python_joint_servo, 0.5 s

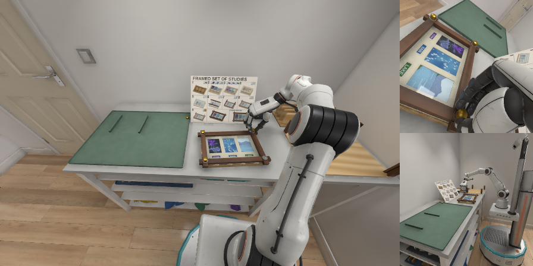R joints 18 34 71 -2 110 -150, 635 -62 71, -2 -1 -100, -4 100 -1, 12, tips 21 47 177, 34 81 178, 8 80 177, -14 57 89, -30 57 80. Torso joints 340. Base. Camera 23 168 609, 70 10 -71, 15 -99 0
arm.servo_j([0.307, 0.592, 1.241, -0.034, 1.921, -2.612])
arm.gripper.move(0.012)
arm.move_thumb(0.021, 0.047, 0.177)
arm.move_index(0.034, 0.081, 0.178)
arm.move_middle(0.008, 0.080, 0.177)
arm.move_ring(-0.014, 0.057, 0.089)
arm.move_little(-0.030, 0.057, 0.080)
torso.move(0.340)
base.move(0.000, 0.000, 0.000)

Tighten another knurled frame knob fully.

arm.servo_j([0.323, 0.243, 1.742, 0.404, 1.082, -1.690])
arm.gripper.move(0.000)
arm.move_thumb(0.022, 0.059, 0.174)
arm.move_index(0.032, 0.075, 0.176)
arm.move_middle(0.008, 0.075, 0.175)
arm.move_ring(-0.015, 0.059, 0.081)
arm.move_little(-0.030, 0.059, 0.074)
